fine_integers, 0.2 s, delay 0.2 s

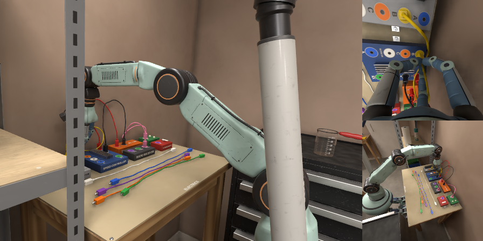R 665 58 76, 17 2 -98, 91 -38 16, 2, tips 0 -9 145, 6 4 145, -9 5 145. Base. Camera -112 595 356, 53 -83 -19, -83 -55 8
66501,5778,7632,25288,17043,2383,164,0,-925,14506,642,366,14454,-854,484,14513,0,0,0

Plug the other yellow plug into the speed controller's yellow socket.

66300,5870,6937,25285,17046,2389,0,0,-693,14386,341,155,14231,-432,270,14293,-13,9,-1
